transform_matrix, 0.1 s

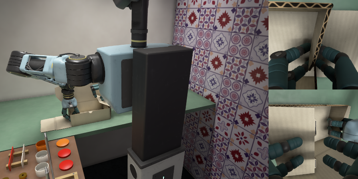R 428 59 115, 6 56 -82, 8 82 57, 32, tips 19 -24 109, 19 24 109, -19 24 109, -19 -25 109. L 448 218 16, 1 1 -100, 9 100 1, 0, tips 20 4 129, 19 -10 128, -19 -3 129, -19 10 130. Base. Camera -605 391 607, 81 -46 -37, -49 -87 1
right matrix: -0.995 0.080 0.057 0.428 0.098 0.821 0.563 0.059 -0.002 0.565 -0.825 0.115; gripper: 0.032; thumb: 0.019 -0.024 0.109; index: 0.019 0.024 0.109; middle: -0.019 0.024 0.109; ring: -0.019 -0.025 0.109
left matrix: -0.996 0.090 0.008 0.448 0.090 0.996 0.005 0.218 -0.007 0.006 -1.000 0.016; gripper: 0.000; thumb: 0.020 0.004 0.129; index: 0.019 -0.010 0.128; middle: -0.019 -0.003 0.129; ring: -0.019 0.010 0.130
base: 0.000 0.000 0.000

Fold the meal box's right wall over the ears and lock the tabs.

right matrix: -0.995 0.078 0.059 0.430 0.098 0.783 0.614 0.058 0.002 0.617 -0.787 0.111; index: 0.019 0.025 0.109; middle: -0.019 0.025 0.109; ring: -0.019 -0.029 0.110
left matrix: -0.996 0.092 -0.002 0.445 0.092 0.996 -0.002 0.219 0.002 -0.002 -1.000 0.001; thumb: 0.022 0.001 0.129; index: 0.019 0.007 0.119; middle: -0.019 0.011 0.122; ring: -0.019 -0.009 0.122
